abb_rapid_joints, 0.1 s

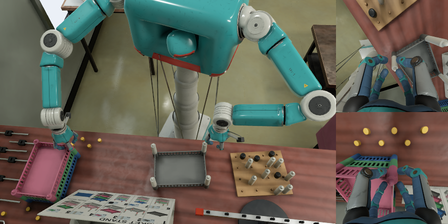R joints 58 45 -77 63 75 -62 -30, 554 -344 133, 11 -5 -99, 46 89 1, 35, tips 0 -24 123, 24 0 123, 0 24 123, -24 0 123. L joints 47 64 -78 128 -122 74 115, 296 262 173, 1 -1 -100, 79 61 0, 29, tips 0 21 122, 21 0 123, 0 -21 122, -21 0 123. Torso joints 603. Base. Camera 788 326 1168, -46 -27 -85, -42 91 -6
T_ROB_R: MoveAbsJ [58.2,45.1,-76.6,62.8,75.0,-61.9,-30.3], vmax, fine, tool0;
T_ROB_R: g_MoveTo 35.1;
T_ROB_R: Set_thumb [0.0,-24.3,123.3];
T_ROB_R: Set_index [24.3,0.0,122.9];
T_ROB_R: Set_middle [0.0,24.2,123.1];
T_ROB_R: Set_ring [-24.3,0.0,122.9];
T_ROB_L: MoveAbsJ [46.9,63.8,-78.4,128.2,-122.2,74.0,115.4], vmax, fine, tool0;
T_ROB_L: g_MoveTo 28.7;
T_ROB_L: Set_thumb [0.0,21.2,122.4];
T_ROB_L: Set_index [20.8,0.0,122.8];
T_ROB_L: Set_middle [0.0,-20.9,122.4];
T_ROB_L: Set_ring [-21.1,0.0,122.6];
Set_torso [603.0];
Set_base [0.0,0.0,0.0];

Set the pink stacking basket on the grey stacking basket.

T_ROB_R: MoveAbsJ [57.5,43.6,-76.7,60.6,74.7,-60.7,-31.2], vmax, fine, tool0;
T_ROB_R: g_MoveTo 34.8;
T_ROB_R: Set_thumb [0.0,-24.4,123.3];
T_ROB_R: Set_index [24.7,0.0,123.4];
T_ROB_R: Set_middle [0.0,24.3,123.3];
T_ROB_R: Set_ring [-24.7,0.0,123.4];
T_ROB_L: MoveAbsJ [45.1,72.2,-80.7,127.3,-121.9,66.4,106.3], vmax, fine, tool0;
T_ROB_L: g_MoveTo 30.7;
T_ROB_L: Set_thumb [0.0,22.6,122.7];
T_ROB_L: Set_index [22.0,0.0,123.1];
T_ROB_L: Set_middle [0.0,-21.2,122.6];
T_ROB_L: Set_ring [-22.5,0.0,122.9];
